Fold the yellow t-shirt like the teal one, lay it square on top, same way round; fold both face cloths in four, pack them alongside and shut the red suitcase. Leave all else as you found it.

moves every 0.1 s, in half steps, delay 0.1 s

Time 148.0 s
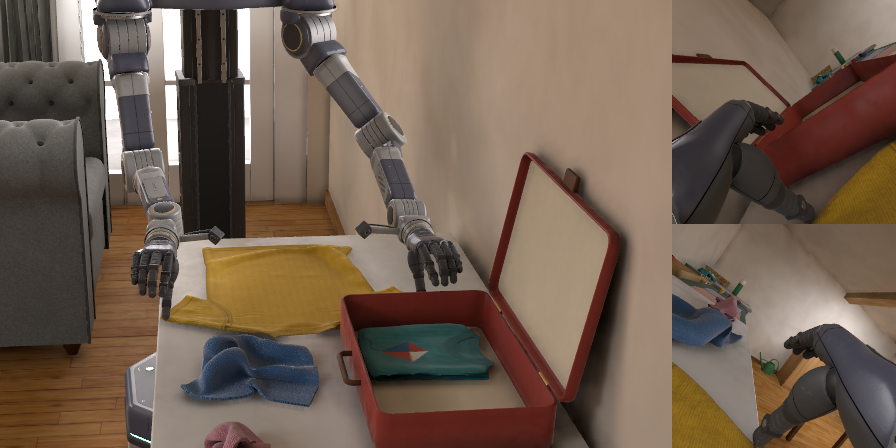C521 R426705680502571430502430429096t516488623i521605625m504606626r487607622l472605602e398685809 L547705696514571431486570570096t515512623i521395624m504394625r487394622l472396602e530668825

R505472523506496500500 L489474519506502500500m500501500
R505464527508496501500 L488466523508506501500
R505462534510496501500t500501501i500501500m500498500r500498500l500498501 L486462527510506501500t500497501i500502501m500502500r500502500l500502501
R506460542515494501500t500506502m500499500 L482458534514508503500t500495501i500502500m500501500r500507500l501505502
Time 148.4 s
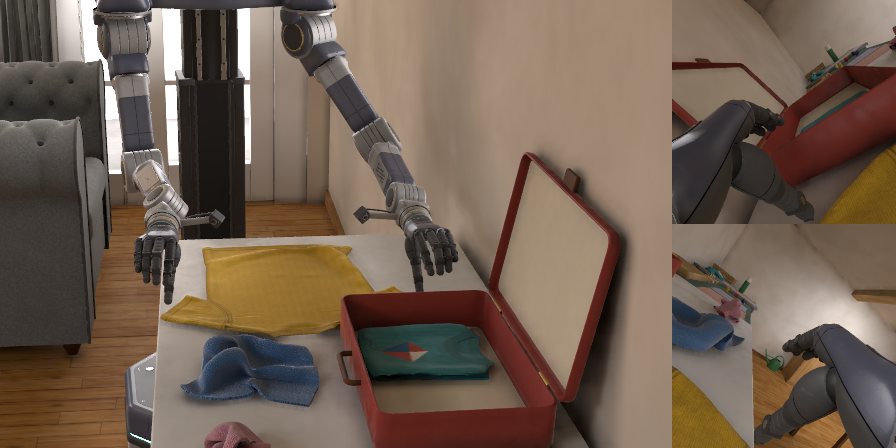C521 R427698686504575434505434425096t515490624i521600626m504604626r487605622l472603603e396686813 L545699701511576435487565575096t515510624i521397625m504396625r487395622l472397603e527674831

R509462552516490501500t500503501i500501500m500497500l500499500 L477458541516508503500t500496501m500503500r500502500l500502501
R514472558518490502500t500505501m500499500r500497500l500498501 L477470547516508501500t500494501i500502500m500502500r500502500e486520523
R512488562518492502500t500513502i500494501m500496500r500495500l500497502 L476486551518506502500t500486502i500506502m500505500r500503500l500501501e488518523
R511494561516494501500t500502500i500499500m500496500r500496500l500500501 L475494553518506502500t500499500i500502500m500500499l500500501
